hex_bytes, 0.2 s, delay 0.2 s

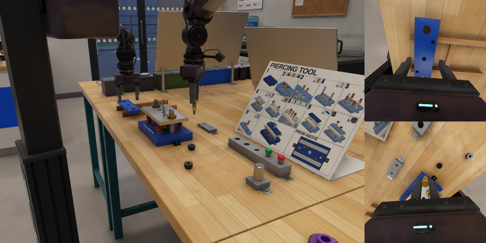R 39 245 937, 0 100 0, -32 0 -95, 19. L -255 335 1298, 0 100 0, 90 0 44, 72. Base. Camera 403, 0 33 94, 100 1 0

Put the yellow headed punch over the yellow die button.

59B7437DD800800800F078087FE803800800800587800800800
